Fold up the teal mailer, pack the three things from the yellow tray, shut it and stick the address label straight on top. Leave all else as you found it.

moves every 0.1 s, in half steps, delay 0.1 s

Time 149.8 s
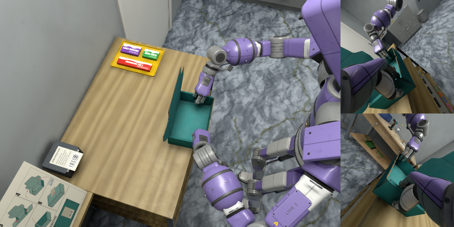C562 R529773420474596499470491405010t515535624i523558624m506561625r490544555e617731460 L525765361478597513480509402016t515469624i524438625m507438625r490460566e561714267

R502510501 L516454509
L531468518
Ri499499500 L543484526
R502512501r500501500 L549494528
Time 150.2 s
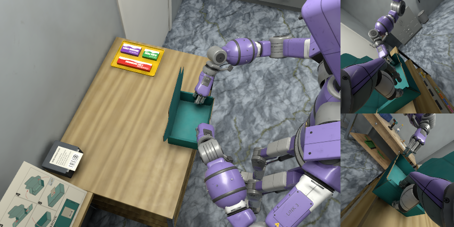C562 R529773420474596499470491405010t515535624i522558624m506561625r490544555e617731460 L531757365478597513480508402016t515469624i524438625m507438625r490460566e560713266

L553500528
R502510501t501500499i500499500 L551504527
L543520526
Rr500500501 L530536522
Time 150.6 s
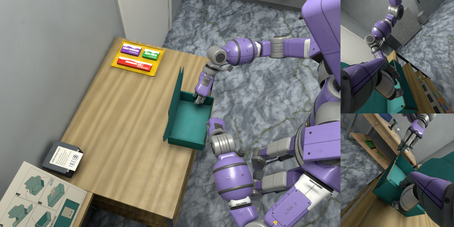C562 R529773420474596499470491405010t515534623i522558624m506561625r490544555e617731460 L541760370478597513480508402016t515469624i524438625m507438625r490460566e561717269

L512544516
L499542513
L490528509
L489516506
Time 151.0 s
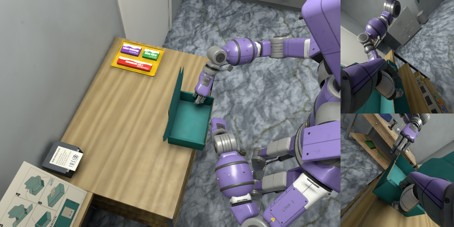C562 R529773420474596499470491405010t515534623i522558624m506561625r490544555e617731460 L541767373478597513480509402016t515469624i524438625m507438625r490460566e562721272

L485506504
L486504502
Ri501499499 L490502502
R502510501
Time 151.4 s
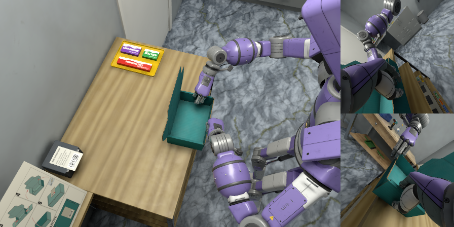C562 R529773420474596499470491405010t515534623i522557624m506561625r490544555e617731460 L539768373478597513480509402016t515469624i524438625m507438625r490460566e561721273

hold
Rt500500501 Lm499499501
hold
Ri499499500
R502512501t500501500 Lm500498500
R502514501
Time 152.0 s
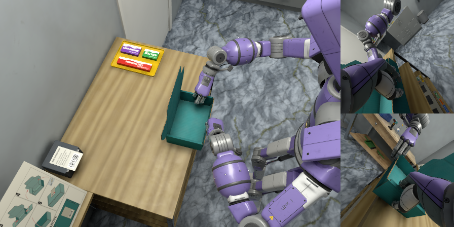C562 R529773420474596499470491405010t515534624i523557623m506561625r490544555e617731460 L539767373478597513480509402016t515469624i524438625m506438625r490460566e561721273

Rr499499501
Rt500501499
hold
hold
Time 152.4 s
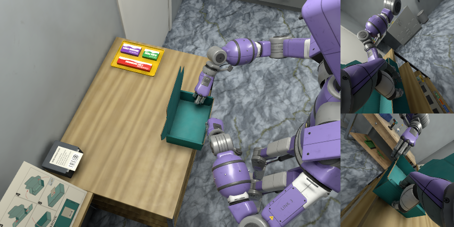C562 R529774420473596499470491405010t515534623i522557623m506561625r489543555e617732460 L539768373478597513480509402017t515469624i524438625m506437625r490460566e561721273

hold
R504514502 L512500518
Rr501500501 L522502538m500501500
R504516502 L525502553
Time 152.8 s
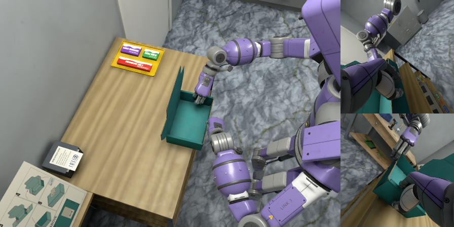C562 R529774420473596499470491405010t515534623i522557623m506561625r489544555e617732460 L541768377478597513480509402017t515469624i524438625m506436625r490460566e561724276

L518502554
Ri500500501r500500502 L516500557
L512500556
Rt499502500 L505500544
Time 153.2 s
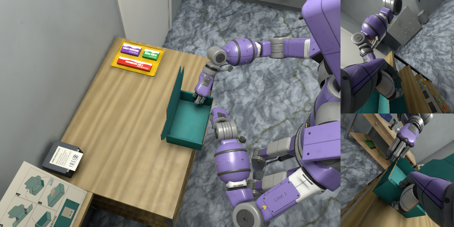C562 R529774420473596499470491405010t515534623i522557624m506561625r490544555e617732460 L545768388478597513480508402017t515469624i524438625m506437625r490460566e559729286

L498500534
Ri500500499 L491500520
L487502510
L485502504
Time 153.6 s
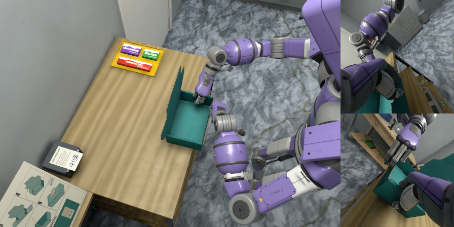C562 R529774420473596499470491405010t515534624i522558624m506561625r490544555e617732460 L543768393478597513480508402017t515469624i524438625m506437625r490460566e558730291

L485500504
L488500503
Rt500501499 L493500501
hold
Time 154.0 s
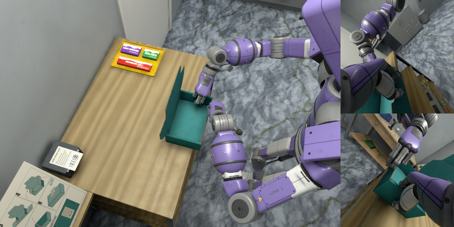C562 R529774420473596499470491405010t515535623i523558624m506561625r490544555e617732460 L542768393478597513480508402016t515469624i524438625m506438625r490460566e557730291

Rr500500501
Ri500499500 L498494499t500503500i499496500m500495500
L501466492t500506500i499493500m500490500
Rt501501500 L502436481500502500500m500490500
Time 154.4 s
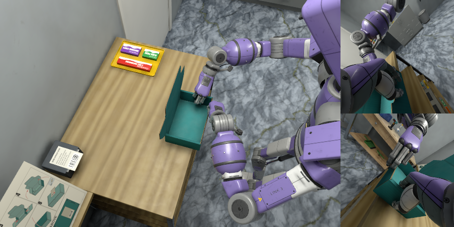C562 R529774420473596499470491405010t515534623i523558624m506561625r490544555e617732460 L542765392478597513480509402023t515472624i523434625m506433625r490460566e557729291

L482438466
L458460451499502497500m500501500
L438482442499502497500
L432496441
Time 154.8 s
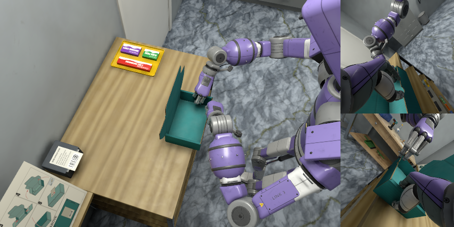C562 R529774420473596499470491405010t515534623i523558624m506561625r490544555e617732460 L535756383479597513478509403030t515475624i523431625m506430625r490460566e554722283

L429500442498502499500
L428500444
L429502442498502499500
Rt500502500 L429506442
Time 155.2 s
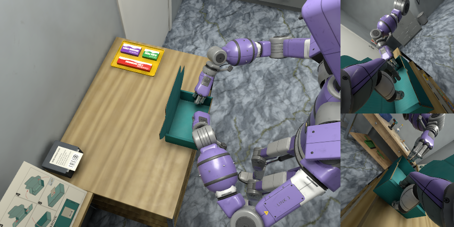C562 R529774420473596499470491405010t515534623i523558624m506561625r490544555e617732460 L519756370480597513477508403029t515475624i523431625m506430625r490460566e554716276

L445530456
L463556470
Ri500499499r501499501 L484574486e509518504
L495572496500502500500e508518506
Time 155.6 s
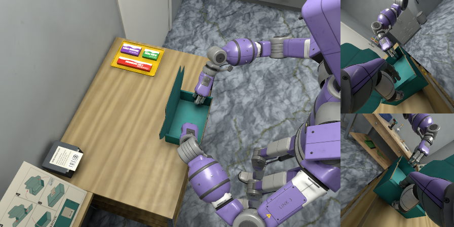C562 R529774420473596499470491405010t515535624i523558624m506561625r490544555e617732460 L513765364480597513477508403029t515475624i523431625m506430625r490460566e556717275

L501556498
Rr500500501 L500534500500500500500
L499522502
Rt500501499 L500522500
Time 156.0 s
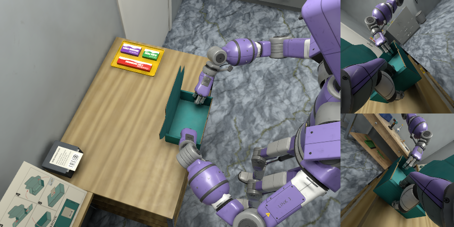C562 R529774420473596499470491405010t515535624i523558623m506561625r491544555e617732460 L513773364479597514476509403029t515475624i523431625m506430625r490460564e557719276

Rr499499501 L501522498
Ri499499500 Lr500500503
hold
Lr500500504
Ri500499500 Lr500500505
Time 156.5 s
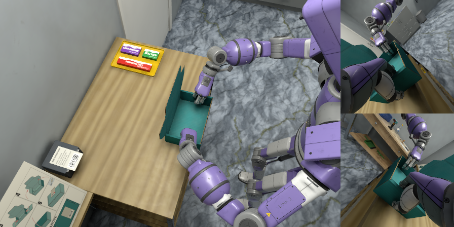C562 R529774420473596499470491405010t515534623i522557623m506561625r490544555e617732460 L513773365478597514476509403029t515475624i523431625m506430625r490460563e557720276

hold
Lr500500505
Rr500500501 Lr500499505
Rt500497501i502505502m500495500r500497511 Lt500495500i500503500m500504500r500500503
Rt500496501 Lr500500502
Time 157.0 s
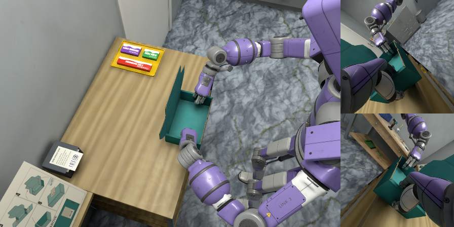C562 R529774420473596499470491405010t515534623i522558624m506560625r490543555e617732460 L513773364478596514476509403029t515475624i523431625m506430625r490460565e557720276

Rm500495500 Lt500495500i500503500m500504500
Rt501502500i500499500m500498499r500500506 Lt500496500i500503500m500504500
R500520500t501510498i499495499m499495497r500501503 Lt500496500i500503500m500504500r500500502
Rt502517495i499492497m499492495r500501500 Lt500496500i500503500m500504500
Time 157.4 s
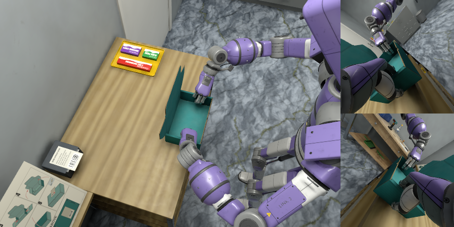C562 R529773420472596499470490405010t515534623i524560625m507558626r490540561e618732460 L513773365478597514476509403017t515468624i523436625m506437625r490460564e557720276

Rt501515495i499493497m499491495r500501498 Lt500496500i500503500m500504500
Rt501514495i499494498m499490495r500501498 Lt500496500i500503500m500504500
Rm500491496r500501498 Lt500496500i500503500m500505500
Rr500501498 Lt500496500i500503500m500499500
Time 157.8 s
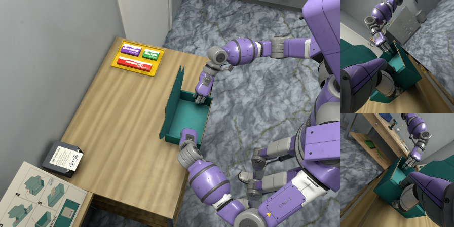C562 R529773420473596499470491405005t515537623i523556624m506556625r490543558e617732460 L513773365478597514476509403009t515464625i523439625m506441626r490459563e557720276

Ri499496499 Lt500501500i500503501m500499500
Li500504501
Li500505500
Lt500496499i500503499m500502499
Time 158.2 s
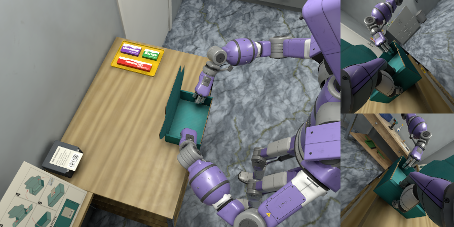C562 R529774420474596499470491405005t515537623i523556624m507556625r490544557e617732460 L513773365478597514476509403008t515465625i524443626m506440626r490460563e557720276

Lt501489497i499505498m500505498r500500501
Lt501482494i498508496m500508496r500499498
R502512501 L501516498t502481493i498510496m499508496r500499498
R500506500 L503508499r500499498
R490502502 L493504501r500499498
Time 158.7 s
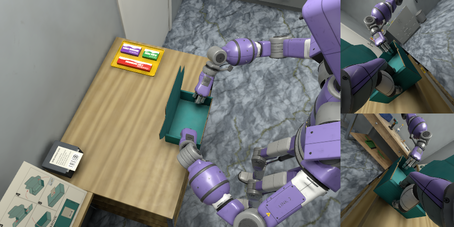C562 R529773420474597499470491405005t515537623i523556624m507556625r490543557e617732460 L513773365479597513476508403004t515462624i523444625m506442624r490457561e557720277

R473502508 L473504506r500499498
R458502512 L458504510m500507498r499499498
R451502511t501512496i500497499m499492497r500500499 L451506511
R464504508t501514495i500496498 L461506509m500507497r500500498
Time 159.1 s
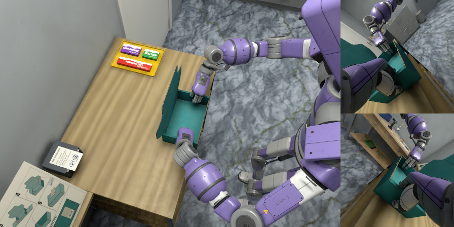C562 R523773421475597499470491405005t515537623i523557624m507557625r490543556e610731458 L507773366480597513476508403004t515462624i523443625m506442625r490456559e554720282

R481504503
Rt501515495i499495499m498490496
Rt501513496i499496499m499491496 Lr500501498
Rt501511497i499497499m499492497
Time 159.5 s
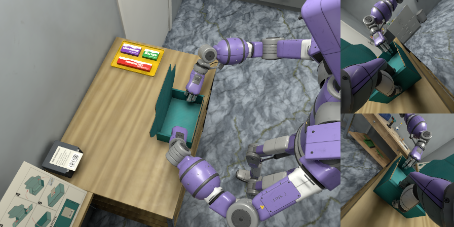C562 R520773422475597499470491405005t515537623i523557625m506557626r490543555e608730457 L503773367480597513476508403004t515462624i523443625m506442625r490456557e553720284

R500504500t501514495i499496498m499491496 B504500500
Rt501512496i500497499m499492497 B515498500
R497504501t501510496m500493497 L497506501 B530496500
B545495500
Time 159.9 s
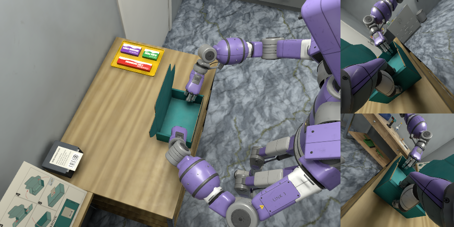C562 R517773423474597500470492405005t515537623i523557625m506557626r490543555e603730459 L501773368479597513476508403004t515462624i523443625m506442625r490457555e548720286

Lt502484494i499508497m499506498 B555494500
Ri499497499 Lt502482493i498509496m499507497 B559493500
B556493500
Rt501512496m499492496 Li498509497m500507497 B550494500
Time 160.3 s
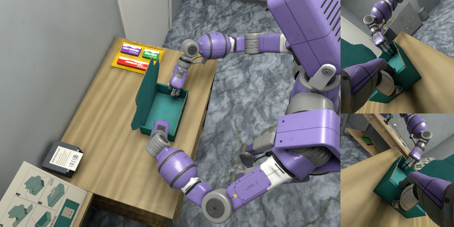C562 R496773433474597499470491405005t515537623i523557625m507557626r490543555e582730468 L479773377480597513476508403004t515462624i523443625m506442625r490457555e526720295

Rt501511497m499493497 B536496500
Rt501512496m499492497 B520498500
Rt502514495i500496498m499492496
Rt502516494i499495498m499491495
